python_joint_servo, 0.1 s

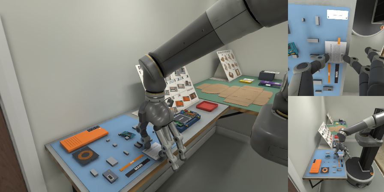R joints -97 54 -75 121 42 72 151, 415 279 830, 0 0 -100, -100 6 0, 40, tips 0 -32 175, 30 94 176, 0 31 178, -30 108 170. Torso joints 671. Base. Camera 131 664 1183, 61 -72 -33, -76 -65 -1
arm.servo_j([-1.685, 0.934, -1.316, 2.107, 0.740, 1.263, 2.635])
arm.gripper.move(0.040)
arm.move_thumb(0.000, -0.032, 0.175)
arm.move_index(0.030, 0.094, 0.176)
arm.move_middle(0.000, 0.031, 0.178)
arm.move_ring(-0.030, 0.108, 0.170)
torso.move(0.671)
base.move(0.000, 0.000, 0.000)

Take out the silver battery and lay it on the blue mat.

arm.gripper.move(0.026)
arm.move_thumb(0.000, -0.031, 0.175)
arm.move_index(0.030, 0.107, 0.169)
arm.move_middle(0.000, 0.027, 0.177)
arm.move_ring(-0.030, 0.116, 0.164)
